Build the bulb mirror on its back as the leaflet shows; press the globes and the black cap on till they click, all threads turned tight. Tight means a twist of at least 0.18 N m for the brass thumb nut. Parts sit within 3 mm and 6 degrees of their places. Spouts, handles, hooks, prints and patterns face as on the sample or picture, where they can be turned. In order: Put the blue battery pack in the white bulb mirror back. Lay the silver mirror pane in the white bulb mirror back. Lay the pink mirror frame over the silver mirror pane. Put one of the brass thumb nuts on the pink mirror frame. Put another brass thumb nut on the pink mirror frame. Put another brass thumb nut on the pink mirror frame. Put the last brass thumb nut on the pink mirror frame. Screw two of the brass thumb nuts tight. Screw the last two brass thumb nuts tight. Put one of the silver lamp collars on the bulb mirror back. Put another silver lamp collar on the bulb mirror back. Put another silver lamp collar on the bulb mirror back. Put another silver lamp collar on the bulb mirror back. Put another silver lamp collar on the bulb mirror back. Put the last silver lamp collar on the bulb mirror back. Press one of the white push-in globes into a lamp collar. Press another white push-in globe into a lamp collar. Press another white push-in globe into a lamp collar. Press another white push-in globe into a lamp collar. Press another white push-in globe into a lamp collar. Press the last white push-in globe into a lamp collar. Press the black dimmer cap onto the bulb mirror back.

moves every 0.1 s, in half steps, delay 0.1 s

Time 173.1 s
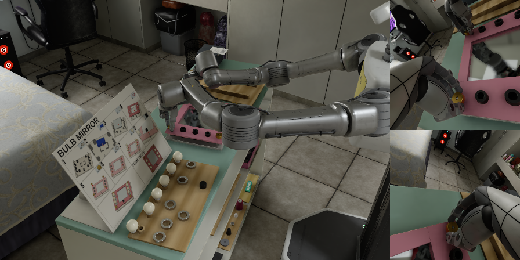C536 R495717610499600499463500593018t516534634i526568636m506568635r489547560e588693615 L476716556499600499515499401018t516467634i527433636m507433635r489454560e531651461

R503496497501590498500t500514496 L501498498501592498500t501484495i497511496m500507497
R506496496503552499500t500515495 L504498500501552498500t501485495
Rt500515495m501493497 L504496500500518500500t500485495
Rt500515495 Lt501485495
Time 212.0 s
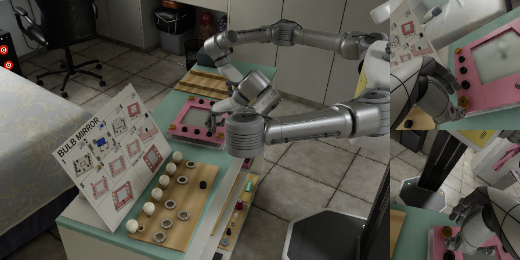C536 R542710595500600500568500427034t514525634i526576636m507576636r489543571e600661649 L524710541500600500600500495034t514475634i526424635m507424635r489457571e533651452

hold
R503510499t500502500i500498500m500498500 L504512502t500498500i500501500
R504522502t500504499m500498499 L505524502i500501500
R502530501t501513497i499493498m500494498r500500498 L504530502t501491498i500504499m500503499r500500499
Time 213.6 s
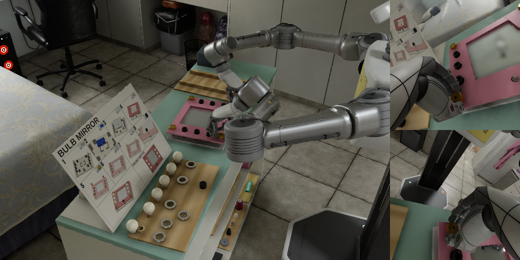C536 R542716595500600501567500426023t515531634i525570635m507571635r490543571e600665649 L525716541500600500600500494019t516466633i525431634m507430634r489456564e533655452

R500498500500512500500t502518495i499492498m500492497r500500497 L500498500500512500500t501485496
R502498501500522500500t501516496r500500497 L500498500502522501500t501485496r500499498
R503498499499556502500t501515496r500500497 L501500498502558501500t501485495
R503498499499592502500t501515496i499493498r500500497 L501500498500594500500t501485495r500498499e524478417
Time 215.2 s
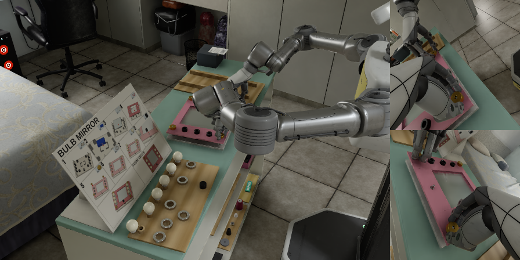C536 R543716595501600500405501469018t516534634i526569635m507569635r489546560e627675667 L524716540499600500454499411019t516466633i525432635m507430634r489453560e536641443

R501498498502616501500t501514495e416540429 L502498505498618499500t501485496e473532613
R501498498503606499500t501514496i499492497e412504432 L504498506498608499500t501485495
R503498499504566500500t501515496 L504498506498566499500t501485496
Rt501515496 L505498504498524499500t501485496
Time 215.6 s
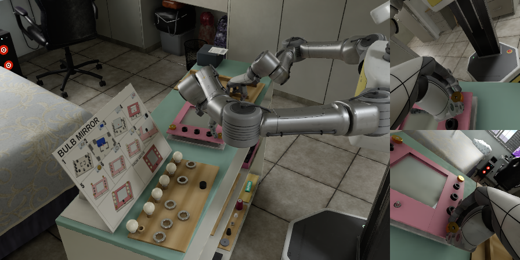C536 R543716595500600498417500555018t516534634i525568635m507569634r489547560e613683655 L523716541500600501402500481019t516465634i525431635m507430635r489453560e531648462

R502496501t501515495 Lt501485496
Rt501515496 L505498502500502500500t501485495
Rt501515496 Lt502485495
Rt501515495 Lt502485495
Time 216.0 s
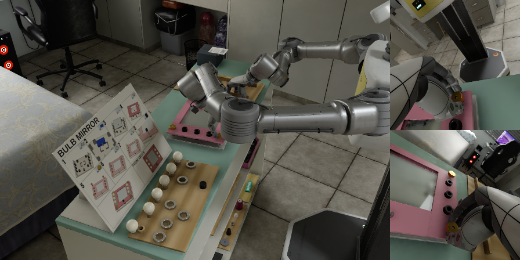C536 R543716595500600500423500564018t516534634i525568635m507569634r489547560e610682653 L523716541500600500400500492019t516465634i525431635m507430635r489453560e531648465

Rt501515495 L502498501t502485495
Rt501515495 Lt502485495
Rt501515495 Lt501486495
Rt501515495 Lt501486495i499506498m499506497
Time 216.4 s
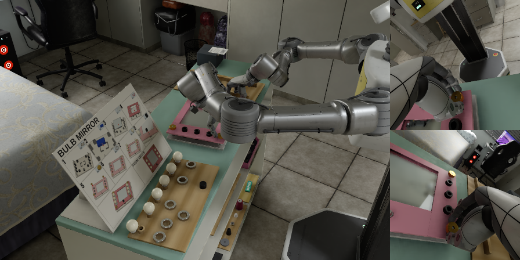C536 R543716595500600501423500564018t516534634i525568635m507568634r489547560e610682653 L523716541500600500400500492019t516465633i526431635m507430634r489453560e531649465

Rt501515495 L502498501t501486495
Rt501515495 Lt501486496
Rt501515495
Rt500515495
Rt500514496i499494498m500495498 Lt501488496m500505498
Rt500506498i500497499m500498499 L505498502500498500500t500495498i499503499m500502499
R502498501500496500500t500499500i500501500m500501500e500480509 L507498503500494500500t500501500i500499500m500499500
R502498501500466500500e520454533 L507498503500466500500
R503498499500428500500i500501500m500501500 L505498502500428500500
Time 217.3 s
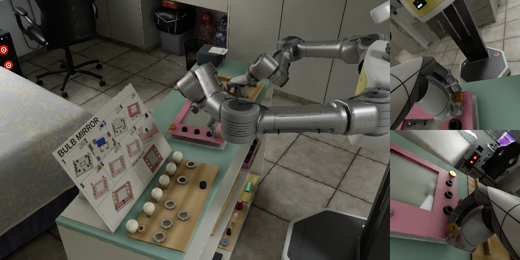C536 R542716595500600501421500561021t516532634i526569635m507569634r489547560e610681653 L524716541500600500401500488021t516467634i525430635m506429634r489453560e531649465

R504498500498404499500t500500499i500501500m500501500e573474562 L504498500502404501500t500499500i500499500e514486416
R505498502498396499500t500500499i500502500m500502500 L505498498502396501500
R504496502500394500500t500499500 L503496497502394501500t500498499i500501500m500501500
R502496501497396501500 L503498497502396501500t501496499i500501500e527454431
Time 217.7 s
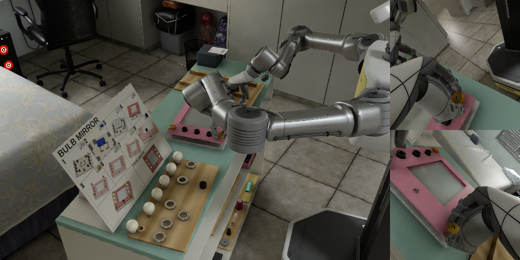C536 R543716595501600501400501498023t515531633i526570635m507571635r489547560e622673664 L524717541500600499430499429024t515469634i526429635m506428634r489453560e534645450

R502496501497406501500r500500501 L503498499502406501500
R501496503497418501500t500499500i500501500r500498504 L503496499504418502500t501496499e520444470
R501498503497426501500t500499500r500497507 L504496500504426502500e516470474
R499500502498426499500t500499501m500501501r500497507 L506496501503426499500t501496499e511522466
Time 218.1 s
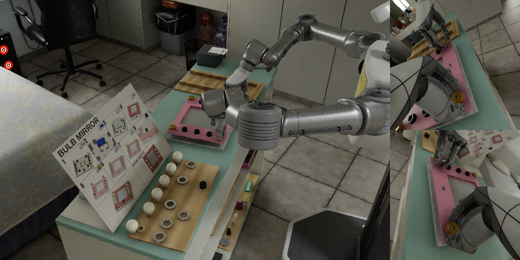C536 R543716595500600502422501438025t515530634i526571635m507572635r489545562e628663670 L523716541500600498488498401022t516468634i526430635m506429634r489453560e539635438

R500500500498422499500t500499501r500499506 L508498501503424499500
R499496497498418499500r500500504 L504498500504418502500t501495499
R501496498498408499500i500501501r500500503 L504498502503408503500
R503498499499400497500 L503498503501400503500
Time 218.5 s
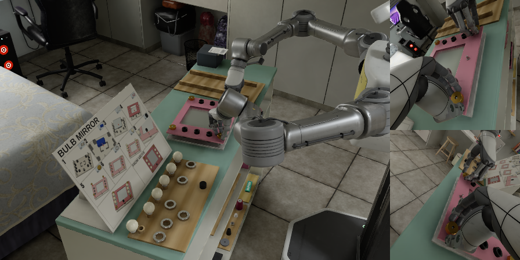C536 R542716596499600501467501406027t515529634i526572635m507573635r489543570e623657668 L524716540501600499543499410021t516467633i526430635m506429634r489453560e541642432

R503498499499396497500 L502498505501396503500t501496499
R501498498501396498500 L500498504501396503500e466536579
R502498496501396498500e416498429 L501498503499396502500
R502498496501406498500 L501496503498408504500
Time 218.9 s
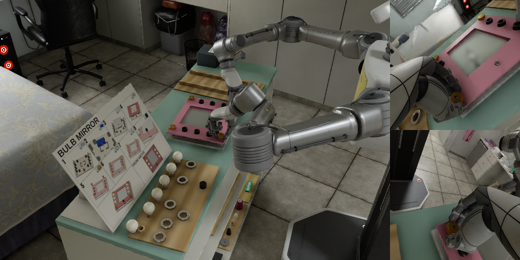C536 R542716596499600500539501408028t515529634i526573636m507573635r489543571e609660658 L524717541501600501592499462022t516467633i526430635m506429634r489453560e537653440

R501498498501444498500 L501496503498444504500t501495499
R503498499
L502496501
hold
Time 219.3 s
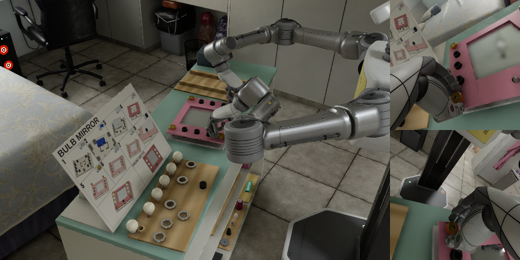C536 R542716596500600500568500426028t515529634i526573636m507573635r489543571e600659650 L524717541500600501600500495022t516467633i526430635m506429634r489453560e533656452

Lt501495498
hold
R501500498 Lm500501500
hold
Lt501494499
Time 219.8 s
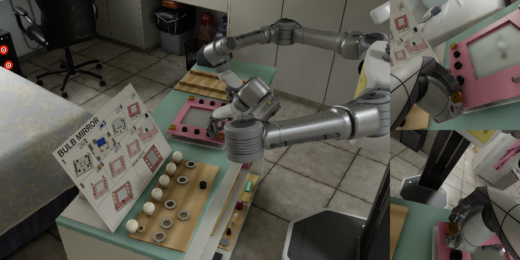C536 R542716595500600500568500426028t515529634i526573636m507573635r489543571e599659649 L524717541500600500600500495021t516467633i526430635m506429634r489453560e533656452

R503498499
hold
Rt500502500i500498500m500499500 Lt500499501i500498501m501498501r500502505
Rt501505500i500494500m500495500 Lt500502501i500502501r500503511
Rt501506500i500493500 Lt499503501i500503501
R503500499t501505500i500493500m500495500 L500498500500502500500i500506500
R503500499500502500500t500500499i500498499 Li500506500
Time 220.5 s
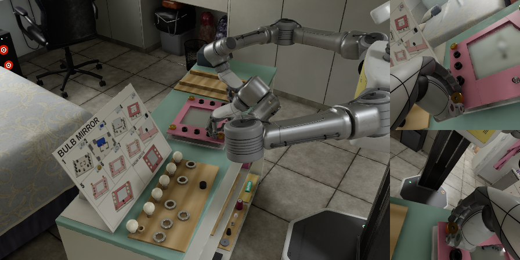C536 R542716595500600500568500426021t515532635i526569636m507569636r489543571e599659649 L524716541500600500600500495024t515469634i526431636m507428635r489456570e533656452

R503500499500504500500t501507498i499495498m500497499 L501498498500504500500i500507500
R502500501500506500500t501514496i498493497m500495497r500500497 L503498499500506500500t500496499i500502499m500501499
R502498501500510500500t502520494i498490497m500493496 L503500499500510500500t501491498i499504498m500504499r500500498
R503498499500516500500t502519495r500500497e507494508 L504500500500516500500t501487497i498505497m499505498r500500497
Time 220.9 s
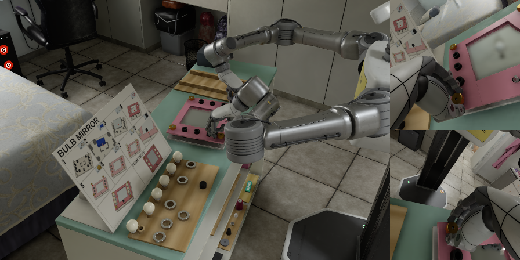C536 R542717595500600500566500425019t516532634i526568636m507568635r489543570e600660650 L524716541500600500600500492023t515470635i526435637m507428635r489456571e533656451

R503498499500546500500t502518495r500500497 L503498499500546500500t501490498r500500497
R503498499500584500500t502518495r500500497 L501498498500582500500t500492498i499506498m500502499r500500497e523480425
R504498500499608502500t501517495r500500497 L502498496500608500500t500490497i499506498m500503499r500500497
R504498500499614502500t501518495i498490497r500501497 L500498496500616500500t501488497i499507498r500500497e532456424
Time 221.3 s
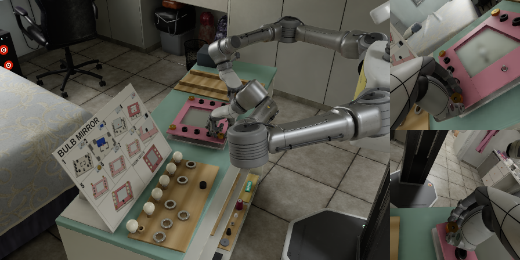C536 R542717595501600501537501407018t516533634i526567636m507567635r489543566e606658656 L524717541500600499592500460019t516468634i525434635m506431634r489456568e536653443

R504498500499608502500t501518495r500501497 L499498497503610499500t501486496i499508498m500504499r500500497
R504498502498600504500t502518495r500501497 L499498497503600499500t501485496m500505499r500499497e514434480
R504498500498592504500t501518495 L499498497503592499500t501484495i498509497r500499497
R505498498497582503500t501517495r500501498e536512518 L496498498503580499500t500484495i498509497m500506498r500499497
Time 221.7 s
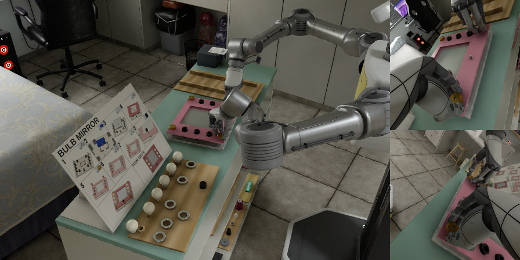C536 R542717596501600502462502408018t516533634i526568636m507567635r489544562e621654667 L525717541500600499537499407018t516467634i526435635m507431634r489456564e541643432

R503498497497574503500t501517494 L494498499500572500500t500485496
R503498497499572502500t501517494r500502499 L495498502500570500500t500485495r500499498e484504535
R504498495499584502500t501517494m499492497 L495498502500584500500t500485495m500505498e477554536
R502498495499598502500t501516495i498488496 L497498501501600498500t500484495r500498499
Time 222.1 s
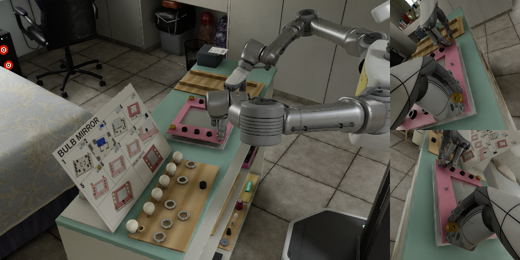C536 R543717596501600501419501442018t516534634i526568636m507568635r489546560e627658670 L524717541499600499483499401018t516467634i526435635m507432634r489455561e539633438

R502498496501610503500t501516495 L499496502501612498500t500485496
R500498496502614501500t501516495 L500496504501616498500t500485496
R500496496502616501500t501516495e416542438 L502496505498616499500t500485496e471534612
R502496496502614501500t501517495e409526428 L502496505498614499500t500484495
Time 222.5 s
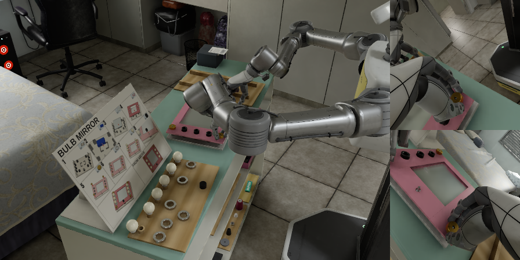C536 R543717595501600500401501513018t516534634i526568636m506567635r489547560e621670665 L524717540499600501420500440018t516467634i526434636m507431634r489453560e534646450

R502496496502580501500t501517495i498490497m500493498e432508445 L502496505498580499500t500484495
R502496496504534502500t501517495 L504496506498536499500t500484495
Rt501518494 Lt499485495
Rt501517495m500493497 Lt499485495
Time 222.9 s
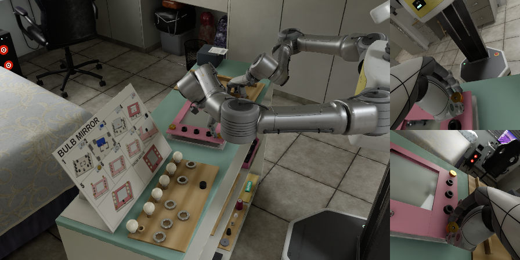C536 R543717595500600499423501563018t516533634i526567636m506567635r489547560e609673655 L523717540500600500400500491018t516467634i526434636m507431634r489453560e531648465

Rt501515495i499491497m500494497 Lt499487496i498508497m500504498
R500496500500498500500t500506499i499496499m500497499 L505496504500498500500t500494499i499503499m500502500
R500496500500492500500t500499500i500501500m500500501 L505496504500492500500t500500501i500499500m500499500
R501496498500462500500m500501500 L505496504502462501500t500501500
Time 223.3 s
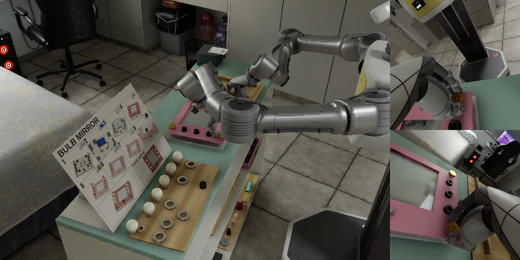C536 R543717595500600500422500563019t516533634i526568636m506568635r489547560e609673655 L524717541500600500400500491019t516468634i526434636m507431634r489453560e531648465

R503498499500426500500i500501500m500501500 L503498503502424501500i500499500m500499500e507492440
R504498500500402500500t500500499i500501500m500501500 L503498499500402500500t500500499m500498500
R504496502500396500500t500498500i500503500m500502500 L503496497500396500500t500501499i500498500m500497500e521476415
R504498502500396500500t499496500i500504500m500504500 L503498497502396501500
